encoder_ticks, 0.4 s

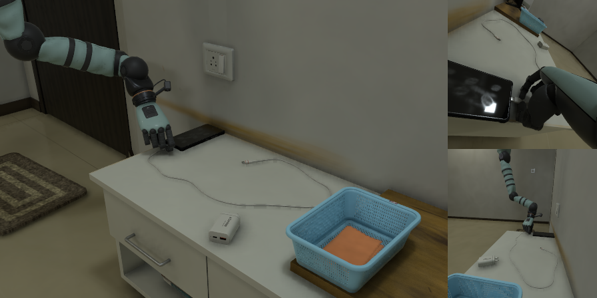R joints 18 9 68 71 -48 26, 304 -300 -1, 6 -6 -100, -32 -95 3, 0, tips 15 35 108, 21 54 110, 5 45 63, -12 43 56, -28 40 51. Torso joints 9. Base. Camera -383 -1260 568, 62 65 -44, 72 -70 -2
2248,2149,2824,2853,1500,2348,0,15,35,108,21,54,110,5,45,63,-12,43,56,-28,40,51,9,0,0,2048

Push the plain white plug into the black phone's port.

2247,2155,2817,2852,1501,2351,0,18,45,104,20,44,103,5,45,63,-12,43,56,-27,40,51,9,0,0,2048
